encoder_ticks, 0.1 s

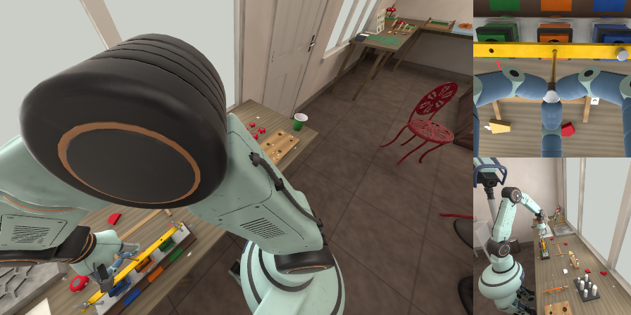R joints -48 21 107 -7 50 -8, 303 335 190, -2 -4 -100, 50 87 -5, 9, tips 0 -13 132, 11 6 132, -11 6 132. Torso joints 298. Base. Camera 24 156 725, 44 -45 -78, -72 -70 0
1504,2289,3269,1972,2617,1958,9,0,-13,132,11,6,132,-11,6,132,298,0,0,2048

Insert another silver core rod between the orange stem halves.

1505,2293,3270,1972,2611,1958,0,0,-10,130,4,3,127,-6,3,128,298,0,0,2048
